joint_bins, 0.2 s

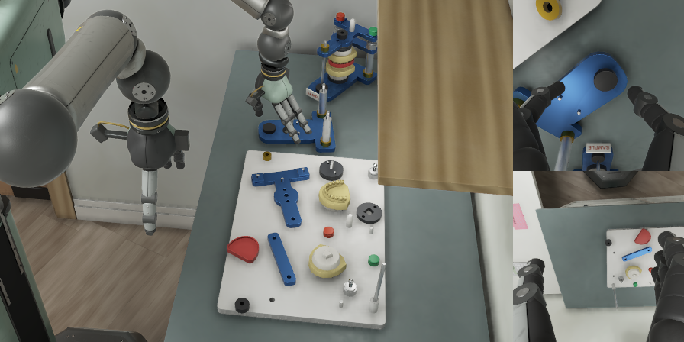R joints 131 37 -104 139 -72 30 103, 350 -133 379, 0 0 -100, 0 100 0, 126, tips 0 -75 145, 23 74 147, 0 74 147, -23 74 147. L joints 77 60 -104 84 -66 -6 77, 500 445 62, -1 4 -100, -79 61 4, 74, tips 0 44 145, 23 -102 130, 0 -47 146, -23 -100 132. Torso joints 896. Base. Camera 585 -939 1223, -6 72 -70, 100 9 0

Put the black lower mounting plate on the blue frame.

128 128 128 128 128 128 127 255 128 128 128 128 128 128 128 128 128 128 128 128 135 115 130 126 120 126 119 142 128 128 128 128 128 128 128 128 128 128 127 127 128 128 128 128
